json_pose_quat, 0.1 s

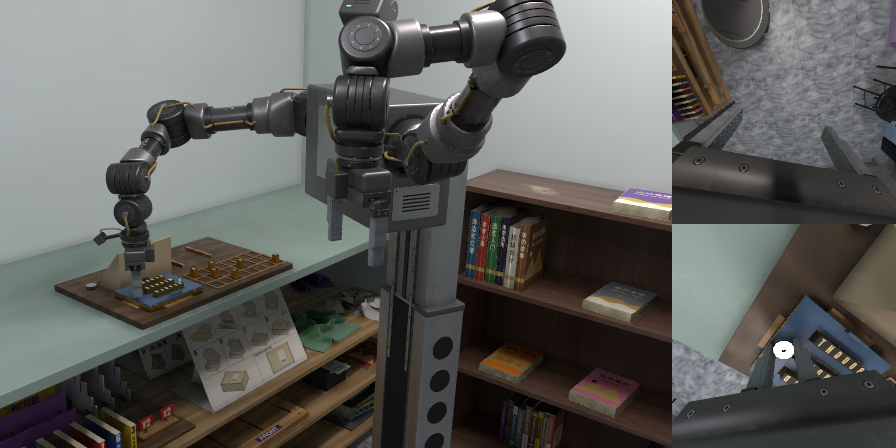R 519 -314 55, 0 0 -100, -27 -96 0, 26. L 383 505 420, 0 0 -100, 0 100 0, 110. Base. Camera 889 1362 762, -46 -84 -30, -88 47 4
{"right": {"position": [0.519, -0.314, 0.055], "rotation": [0.000, -0.991, 0.136, 0.002], "gripper": 0.026}, "left": {"position": [0.383, 0.505, 0.420], "rotation": [0.000, 0.000, 1.000, 0.000], "gripper": 0.110}, "base": [0.000, 0.000, 0.000]}

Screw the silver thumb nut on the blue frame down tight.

{"right": {"position": [0.519, -0.315, 0.055], "rotation": [0.000, -0.995, -0.103, 0.002], "gripper": 0.041}, "left": {"position": [0.383, 0.504, 0.420]}}
